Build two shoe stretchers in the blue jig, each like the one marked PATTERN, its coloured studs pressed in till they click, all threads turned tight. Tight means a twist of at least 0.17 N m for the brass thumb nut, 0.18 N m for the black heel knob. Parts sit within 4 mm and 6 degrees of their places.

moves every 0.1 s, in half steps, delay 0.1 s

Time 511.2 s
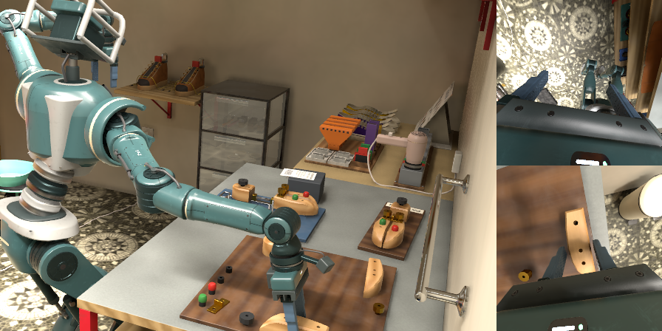C519 R542674509524597492467500405051e461620547 L385607754500600499570500428110e311562747

hold
hold
R499500498500500500477
hold
R500500500
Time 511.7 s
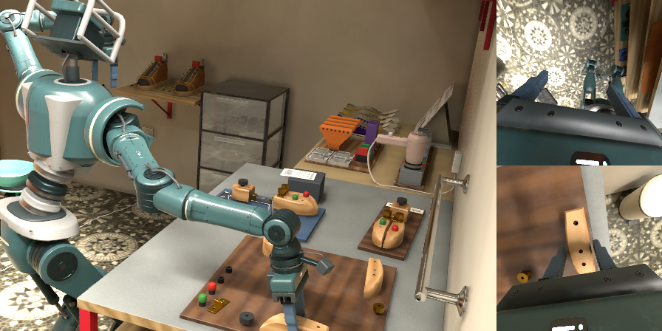C519 R542674509524597492467500405046e461620547 L385607754500600499570500428110e311562747

hold
hold
hold
R500486500498496501500
R499462503496488500500e495494496
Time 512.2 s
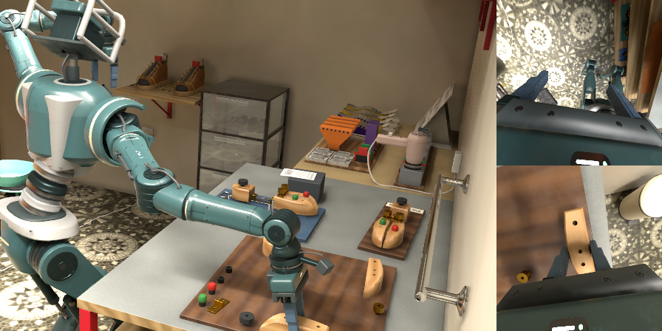C519 R542674509524597492467500405039e461620547 L385607754500600499570500428110e311562747

R500436519493470504500e495486496
R500414540489446509500e497478495
R501416573488426515500
R499442603489420516500
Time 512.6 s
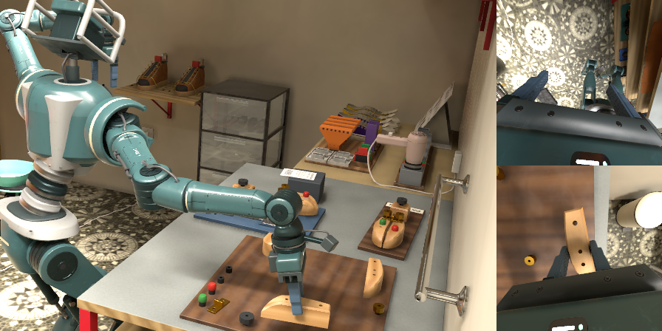C519 R542662514523597492490494401039e460617546 L385607754500600499570500428110e311562747

R499468621492418517500
R499488629493418519500e512496504
R499498633496416519500e523500509
R500502635497416518500e529494512
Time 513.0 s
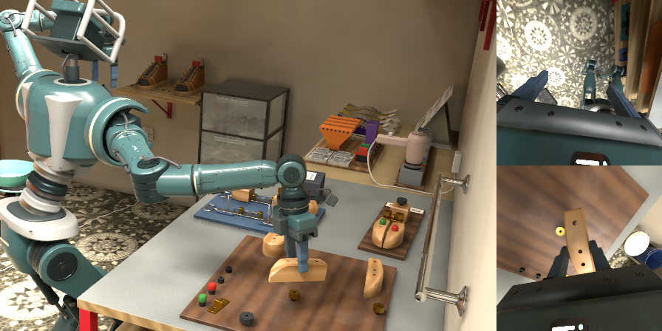C519 R542653537515599495549488413039e460614546 L385607754500600499570500428110e311562747

R498502631500416519500e534490516
R498500634504416517500e543496523
R499500636505416516500
R499500633507416515500
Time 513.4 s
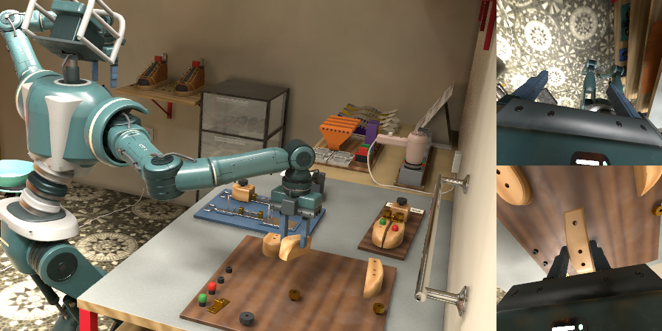C519 R541653566504600499591496459039e467613549 L385607754500600499570500428110e311562747

R497502630509418514500
R499500633510416512500
R499500633512416511500
R498498631515418512500
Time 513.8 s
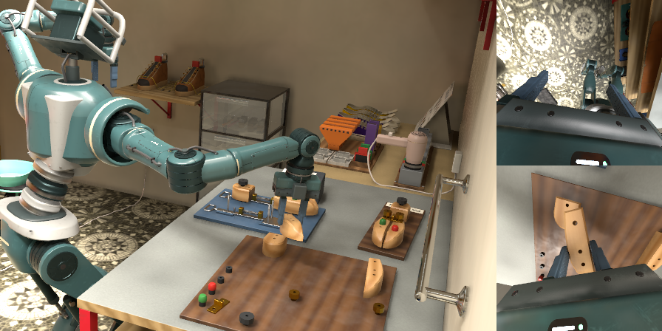C519 R541653594493600503598506520039e479610557 L385607754500600499570500428110e311562747

R497498630518418510500
R499498629520420509500
R498500620519424507500
R498500605519434507500
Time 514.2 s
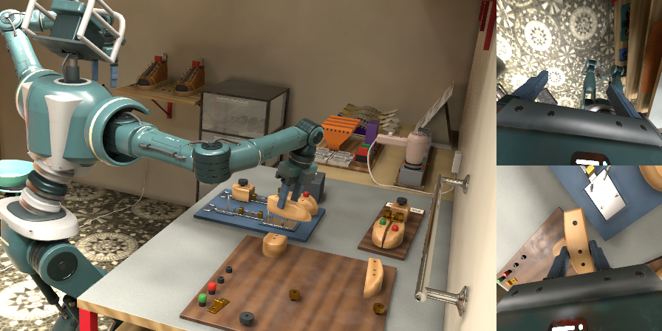C519 R540653622482598507567507573039e492609571 L385607754500600499570500428110e311562747

R500504578517452504500
R499512543510472501500e514496529
R499514517504488500500e504494510
R500508504
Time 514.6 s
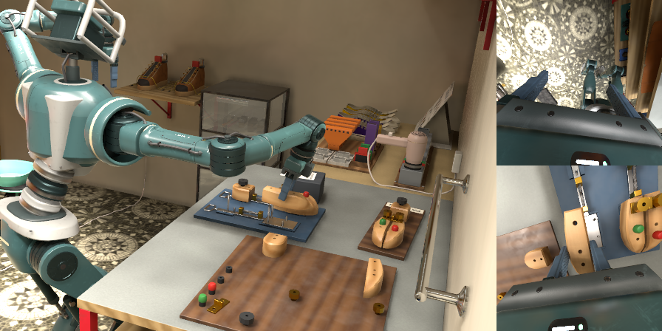C519 R540655639476597510536500593039e499609582 L385607754500600499570500428110e311562747

hold
hold
R501502502
R502506503499500498500
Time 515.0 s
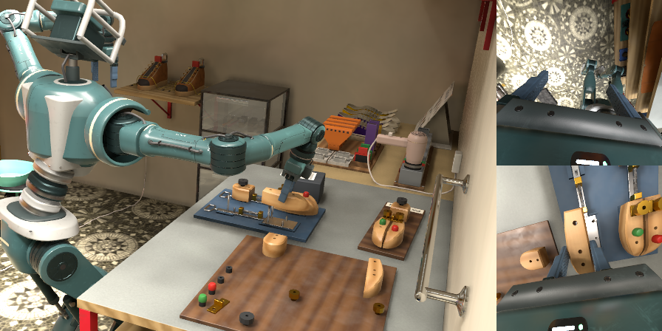C519 R540656640476597510535499594039e499608582 L385607754500600499570500428110e311562747

R501510502
R500514500
R501524497
R500534500
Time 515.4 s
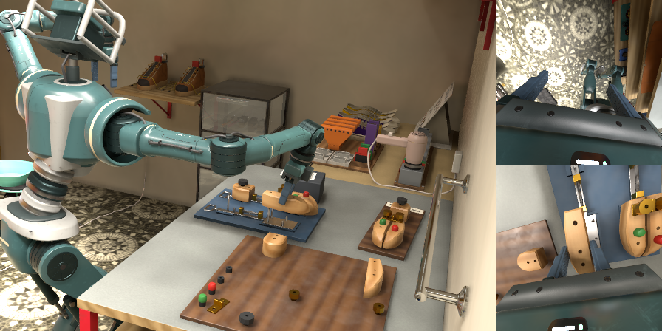C519 R540658640477597510534499594039e499609582 L385607754500600499570500428110e311562747

R500540500
R500538500
R499538498
R499536498
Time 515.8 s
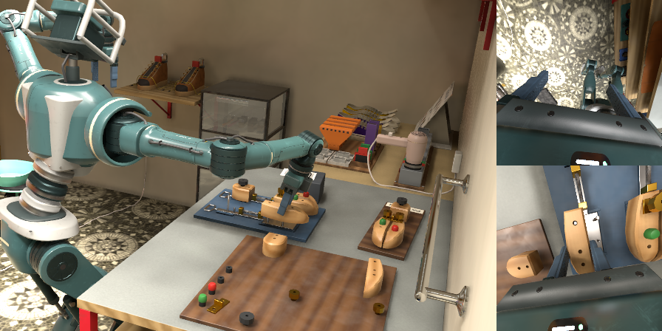C519 R540667640476597510535499594039e499610582 L385607754500600499570500428110e311562747

R500524500
R500512500
R500504500
hold
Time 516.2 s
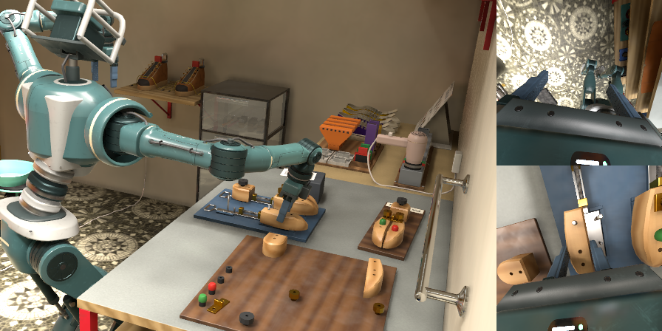C519 R540671640476597510535499594039e499612582 L385607754500600499570500428110e311562747

hold
R500500500500500500519
hold
hold
hold
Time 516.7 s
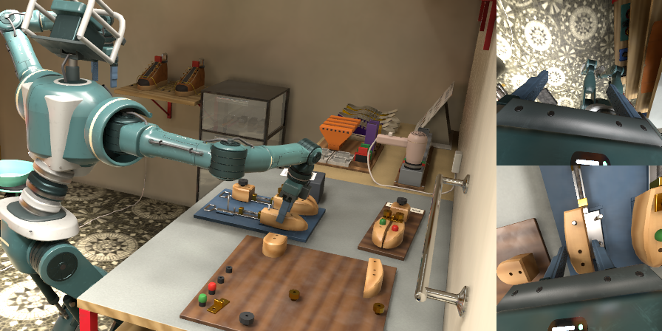C519 R540672640477597510535499594052e499612582 L385607754500600499570500428110e311562747

hold
hold
R500488500
R500466500
R514450484496512498500
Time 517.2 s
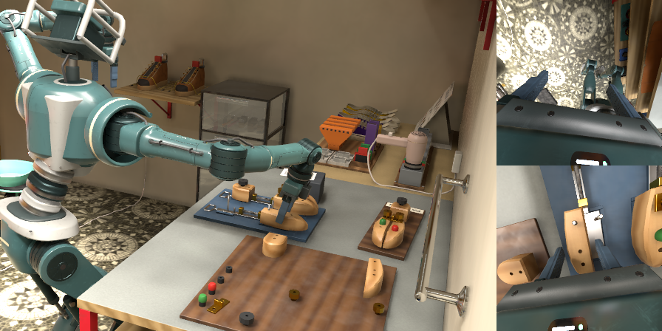C519 R540671640477597510535499594058e499612582 L385607754500600499570500428110e311562747

R537450453489534490500
R558460423485550484500
R570478406484556479500
R574492401485558476500
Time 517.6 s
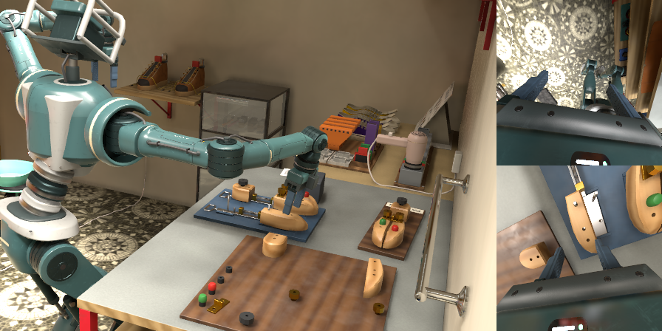C519 R547661631485599507554502584058e497610579 L385607754500600499570500428110e311562747

R578498396487560475500
R578500396490560473500
R577500397493560471500
R578500398498560471500
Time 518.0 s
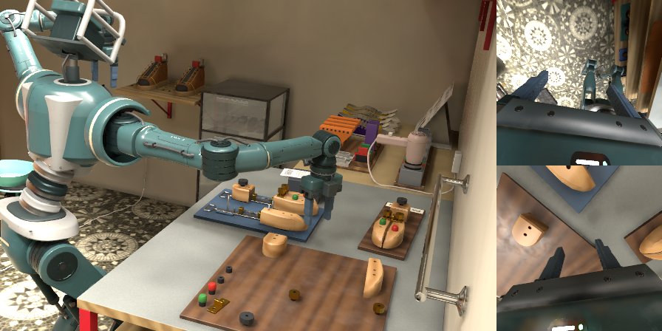C519 R564660609504600501585496553058e494610574 L385607754500600499570500428110e311562747

R578498398500560469500
R578498398502558470500
R576498400504556469500
R571500410507550470500
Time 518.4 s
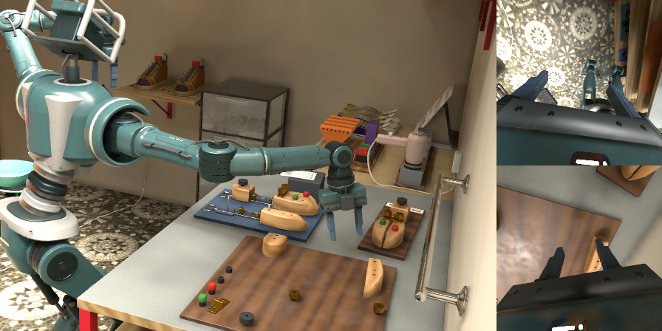C519 R580659587524597495597477511058e494610573 L385607754500600499570500428110e311562747

R561498421508544471500e512496519 Le501500502
R546504442506532480500
R527512468503516486500
R512516490500506493500
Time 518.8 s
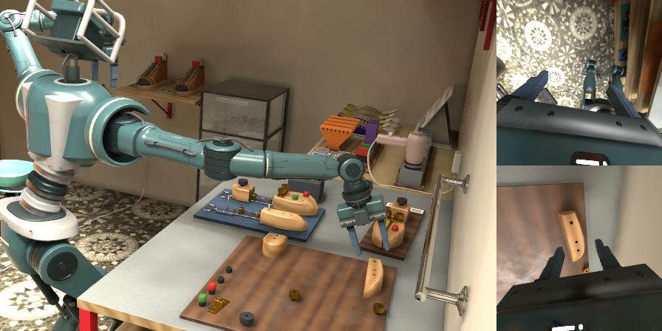C519 R593659570539592490589460479058e496610577 L385607754500600499570500428110e311562747

R505508497
R501502502500500500500
R501500502
hold
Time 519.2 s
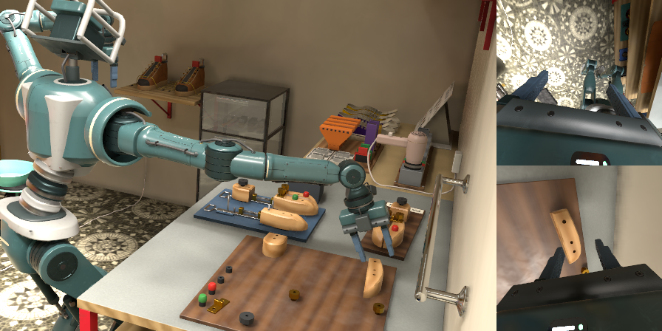C519 R594662569541591489587458476058e497610577 L385607754500600499570500428110e311562747

hold
R501516502
R503534501
R503550501
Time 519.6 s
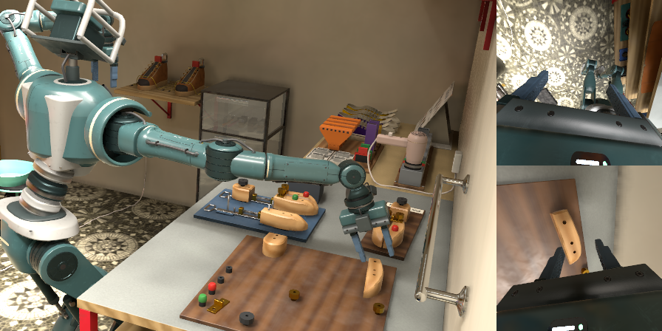C519 R594663569541591489587458476058e497611578 L385607754500600499570500428110e311562747

R502554499
R500548500
R500532500
R500516500
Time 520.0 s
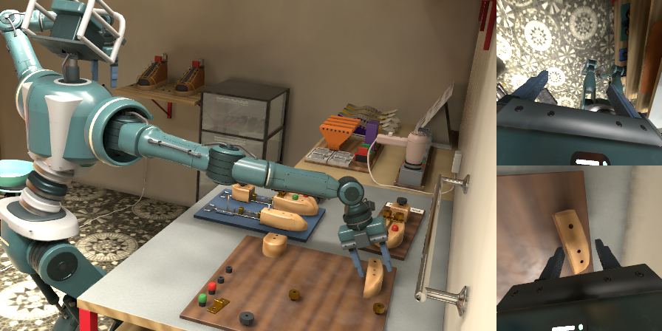C519 R595673569541591489588458476058e498614580 L385607754500600499570500428110e311562747

hold
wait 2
R500500500500500500470
hold
hold
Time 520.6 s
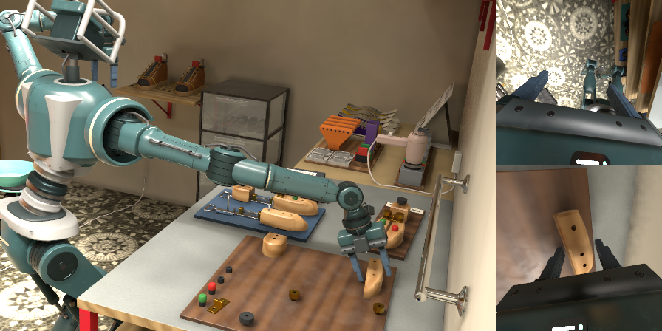C519 R595675569541591489588458476058e498615581 L385607754500600499570500428110e311562747

hold
hold
hold
R503502498
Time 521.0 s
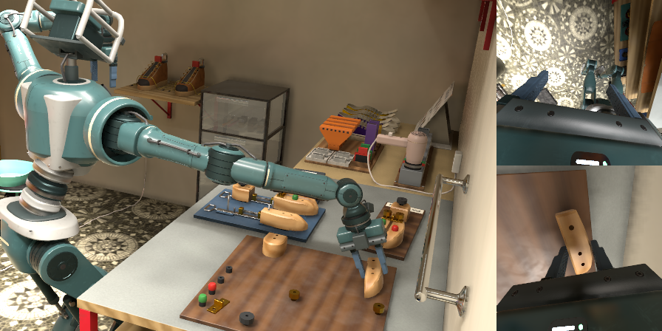C519 R594674569541591489587458476044e498614580 L384608755500600499570500428110e311562747

R503480498
R499448506496490500500
R490416521489472505500
R474406545485460510500
